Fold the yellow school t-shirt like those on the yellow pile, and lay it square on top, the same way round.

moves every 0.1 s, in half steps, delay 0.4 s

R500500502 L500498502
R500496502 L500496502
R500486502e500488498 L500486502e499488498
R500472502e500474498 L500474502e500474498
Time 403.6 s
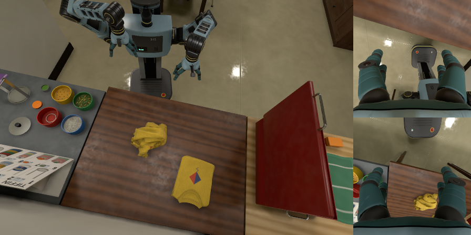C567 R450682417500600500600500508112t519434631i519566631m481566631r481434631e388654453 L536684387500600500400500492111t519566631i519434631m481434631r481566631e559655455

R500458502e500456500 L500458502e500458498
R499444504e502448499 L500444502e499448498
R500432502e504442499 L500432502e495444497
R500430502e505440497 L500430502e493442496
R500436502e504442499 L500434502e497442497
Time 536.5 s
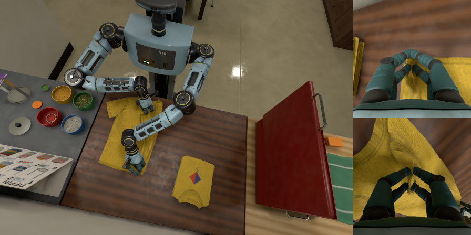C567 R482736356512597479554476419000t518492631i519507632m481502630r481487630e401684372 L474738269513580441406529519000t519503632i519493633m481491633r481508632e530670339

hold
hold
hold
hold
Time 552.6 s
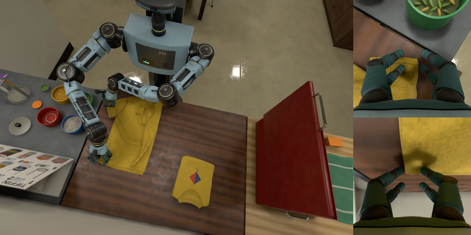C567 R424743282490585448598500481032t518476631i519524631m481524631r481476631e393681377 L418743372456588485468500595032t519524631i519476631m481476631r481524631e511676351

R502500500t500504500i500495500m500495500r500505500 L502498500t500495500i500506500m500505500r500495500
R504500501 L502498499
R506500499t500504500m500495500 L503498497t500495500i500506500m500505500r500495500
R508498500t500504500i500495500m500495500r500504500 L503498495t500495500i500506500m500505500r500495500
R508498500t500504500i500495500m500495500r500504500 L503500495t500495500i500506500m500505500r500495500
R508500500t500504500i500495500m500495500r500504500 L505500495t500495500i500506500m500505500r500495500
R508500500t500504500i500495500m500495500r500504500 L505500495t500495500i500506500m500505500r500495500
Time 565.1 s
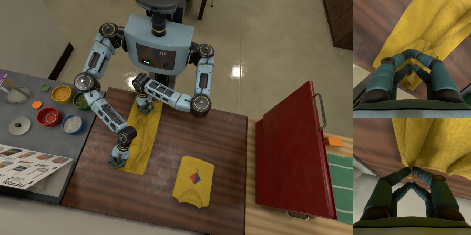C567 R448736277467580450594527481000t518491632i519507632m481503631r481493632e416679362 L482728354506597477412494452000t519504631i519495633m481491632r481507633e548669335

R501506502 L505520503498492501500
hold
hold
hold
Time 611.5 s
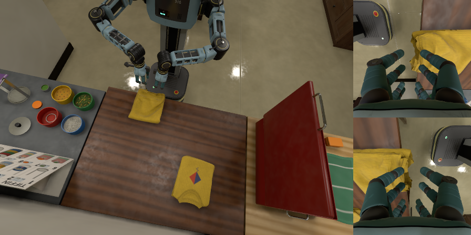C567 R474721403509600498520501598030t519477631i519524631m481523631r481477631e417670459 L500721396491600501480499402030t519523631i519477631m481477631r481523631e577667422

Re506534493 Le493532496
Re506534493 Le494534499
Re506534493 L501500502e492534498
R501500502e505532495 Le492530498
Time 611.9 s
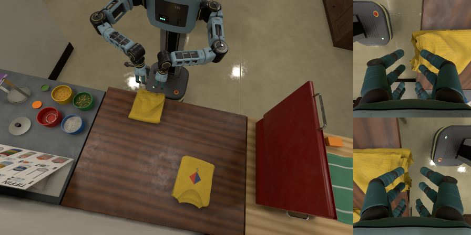C567 R474721403509600498520501598030t519477631i519524631m481523631r481477631e417675459 L500721396491600501480500402030t519523631i519477631m481477631r481523631e577672422

Re505526495 Le492526498
Re505522495 L500500502e492520498
Re505516495 Le492518498
R500500502e505514497 Le494514501
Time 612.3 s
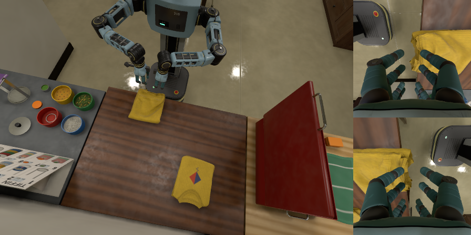C567 R474721403509600498520500598030t519477631i519524631m481523631r481477631e417680458 L500721396491600501480500402030t519523631i519477631m481477631r481523631e576677422

hold
L501500502
hold
hold
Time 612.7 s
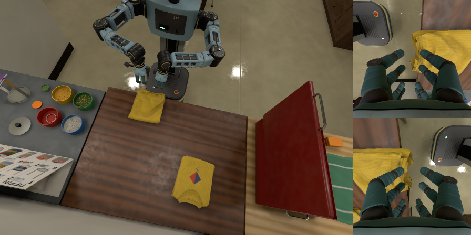C567 R474721403509600498520500598030t519477631i519524631m481523631r481477631e418684457 L500721396491600501480500402030t519523631i519477631m481477631r481523631e575681422

R501504502492500500500t500488500i500512500m500512500r500488500 L501504502491500502500t500512500i500488500m500488500r500512500
R503508503484498500500t500476500i500524500m500524500r500476500 L501506504484500507500t500524500i500476500m500476500r500524500
R503510503475498500500t500470500i500530500m500531500r500470500 L503510507477500509500t500530500i500470500m500469500r500531500
R503510505473498500500 L503510507475502509500
R503508503473498500500 L503510507475502509500r500513499
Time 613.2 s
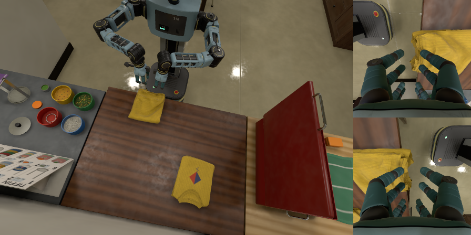C567 R474721403509600498520500598031t519476631i519524631m481523631r481476631e418685457 L500721396491600501480499402031t519524631i519476631m481477631r481523631e575682422

R501510502473498500500 L501510504475502509500
R501510502473498502500 L501510506475500511500
R501510502473498502500 L501510506475500511500
R503510503473498502500 L501510506475500509500i500499500
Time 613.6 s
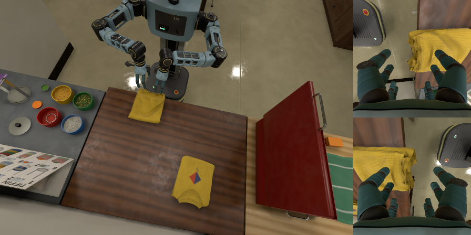C567 R475723403508599485519513597090t519446632i519552632m481552632r481448631e415686460 L500723397487599490480487403090t519554632i519448631m481448631r481552632e579682422

R503510503473498500500 L501510506475502509500
R503510503473498500500 L501510504475502509500
R503510503473498500500 L503510505475502509500
R501510502473498500500 L503510505475500511500
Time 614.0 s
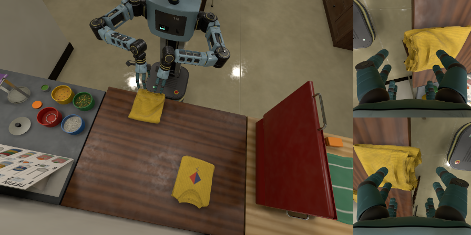C567 R475724402508595471518527594094t519445631i519555631m481555631r481445631e411687463 L500724397482595476481472406094t519556631i519445631m481445631r481555631e584683423

R501512502473498500500 L501512504475500511500
R501522502477500501500 L501522504476500507500
R502532500479500503500 L500532502478502505500
R500540500481500504500 L500540500481500504500
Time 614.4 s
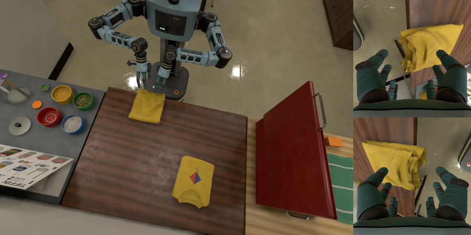C567 R475726402508590457517541589094t519445631i519555631m481555631r481445631e408689466 L500726397477590463482459411095t519556631i519445631m481445631r481555631e588685424

R500544500481500504500 L500544498483500504500
R500544500481500504500 L500544500483500504500
R500546500481500504500 L500544500481500504500
R500546498481500504500 L500546500481500504500
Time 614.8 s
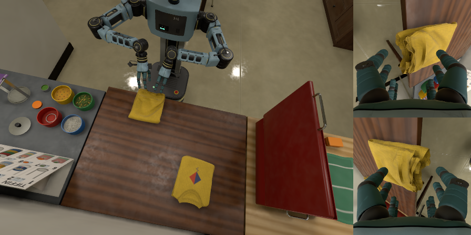C567 R475730402507584446516553583094t519445631i519555631m481555631r481445631e406692469 L500730397473583452484447417095t519556631i519445631m481445631r481555631e591687424

R500546498483500502500 L500546500481500504500
R500544498483500502500 L500546498483500504500
R500542500483500502500 L500542498483500504500
R500530502487500503500 L502530500
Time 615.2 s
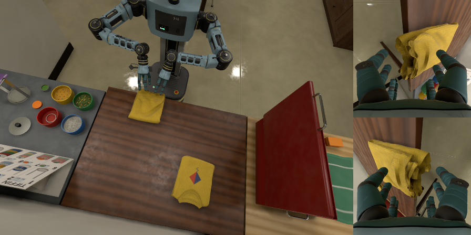C567 R475737401505578437515562577094t519445631i519555631m481555631r481445631e405696471 L500737396471578444485438423095t519556631i519445631m481445631r481555631e592691425

L501516502
R501506502
L501502502498500500500
hold
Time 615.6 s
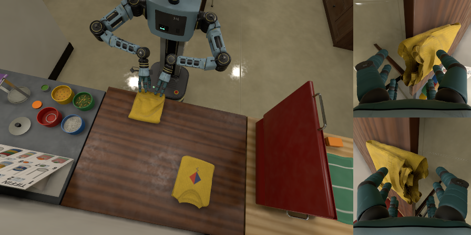C567 R475744400504571430514569571094t519445631i519555631m481555631r481445631e405700473 L500744396470571436486431429095t519556631i519445631m481445631r481555631e592696426

hold
hold
R500500500 L500500500
R500504498 L499504498e497496497
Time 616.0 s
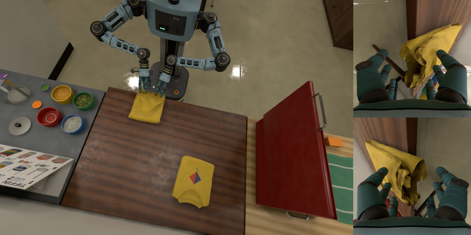C567 R475745400504570429513570570094t519445631i519555631m481555631r481445631e405702473 L500745396470570435487429430095t519556631i519445631m481445631r481555631e592698426

R499510496498500500500 L499508496
R499512496e500500498 L499512496
R497514495 L499514496
R499512496 L499514496
R499512496 L499514496
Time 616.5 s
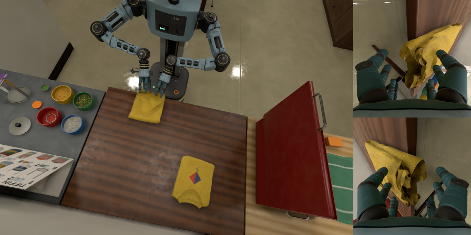C567 R475746400504570429513570570094t519445631i519555631m481555631r481445631e405702473 L500746395470570435486429431095t519556631i519445631m481445631r481555631e592698426

R500512498 L500512498
R500510500 L500510498
R500508500 L500508500
R500508500 L500506502
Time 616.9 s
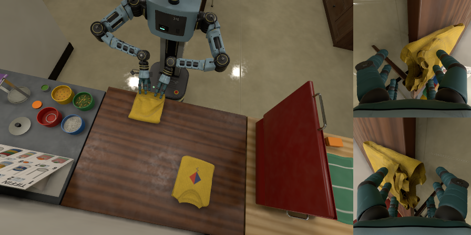C567 R475748399504569428514571569094t519445631i519555631m481555631r481445631e405702473 L499748394470570435487429431095t519556631i519445631m481445631r481555631e591698426

R500508500 L501506502
R500508502 L501508502
R501508502 L501508502
R501508502 L500508502
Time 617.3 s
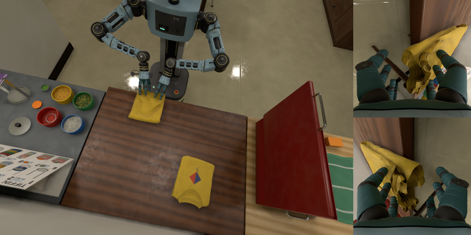C567 R475750399504569428514571569094t519445631i519555631m481555631r481445631e405703473 L499750394470570435486429431095t519556631i519445631m481445631r481555631e591699426

R501508502 L500508502
R500506502 L500508500
R500506502 L502508500
R500508502 L502508500
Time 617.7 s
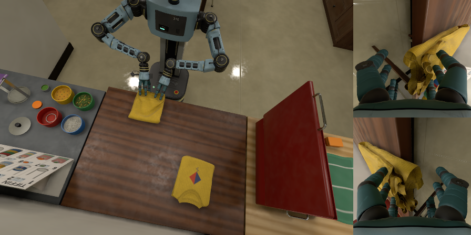C567 R474751399504569428514571569094t519445631i519555631m481555631r481445631e405703473 L499751394470570435486429431095t519556631i519445631m481445631r481555631e591699426

R500508500 L501508502
R500508500 L501508502
R500508500 L501508502
R501508502 L502508500t500499500
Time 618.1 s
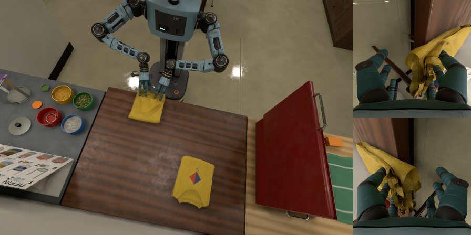C567 R474753399504569428514571569094t519444631i519555631m481555631r481445631e405704473 L499753394470570435486429431095t519556631i519445631m481445631r481555631e591700426

R501506502
Rt500501500 L500504500t500498500
hold
Rt500502500
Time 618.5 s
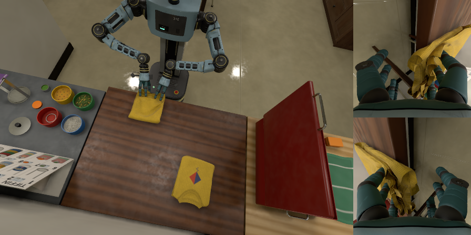C567 R474754399504569428514571569095t519444631i519555631m481555631r481444631e405705473 L499754394470569435486429431096t519557631i519445631m481445631r481556631e591701427

Rr500501501 Lt500497500
Rt500503500 Lt500497501
hold
Rt500503501 Lt500497501
Rr500502500 Lt500496501
Rt500503501
Lr500499500
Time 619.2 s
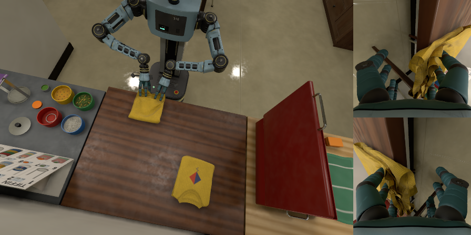C567 R475755399504569428514571569095t519444631i519555631m481555631r481444631e406705473 L499755394470569434486429431095t518556631i519445631m481445631r481556631e591701427

hold
Lt500496501
Rt500504501
Rt500505501i500499500m500499500r500502500 Lt500495501i500501500m500501500r500498500
Rt500514500i500488500m500488500r500512500 L501500502t500487500i500512500m500512500r500487500
R500498502t500513500 L501498502
Rt500499500i500489500m500488500r500512500 Lt500501500i500512500m500512500r500487500
R501498502i500489500m500489500r500512500 L501498504i500511500m500512500r500487501
R501498502i500488500m500488500r500513500 L500498502i500512500m500512500r500487501
R501496502i500489500m500489500r500501500 L500496502i500511500m500511500r500499500
R500494502t500515501i500486498m500486498r500518499 L501496502t500485501i500514498m500514498r500482499
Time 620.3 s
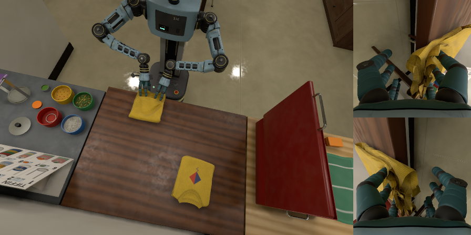C567 R475754399504569427513572569080t518449630i519546631m481546631r481452631e406705473 L499754394470569434487429431081t518551631i519454631m481454631r481548631e591701427

R500494502t500528499i500473492m500472492r500535494 L501494504t500473500i500527493m500527493r500465494
R500494502t500535496i500464485m500463485r500547487 L501494502t500465496i500536485m500536485r500453486
R501498504t500533493i500467485m500467485r500544484 L501498504t500468493i500533485m500533485r500455484
R501506504t500528492i500478490m500478490r500538484 L501506502504500499500t500470492i500523489m500523489r500461484
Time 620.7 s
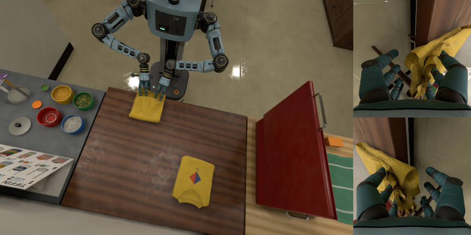C567 R475754399504569428514571569072t518445631i519533631m481533631r481454631e406705473 L499754394470569435487429431072t518555631i519467631m481467631r481546631e591701427

R500510500506500499500t500518496i500495501m500493500r500524492 L500510500t500481495i500506500m500510498r500476492
R499510498t500511499i500504506m500499503r500516497 L500510498t500488499i500497506m500504502r500485497
R499508498t500507500i500508507m500502504r500511498 L500510498t500492500i500493506m500501503r500490499
R499508498t500505500i500508505m500503503r500508499 L500508498t500494500i500493505m500499502r500493499
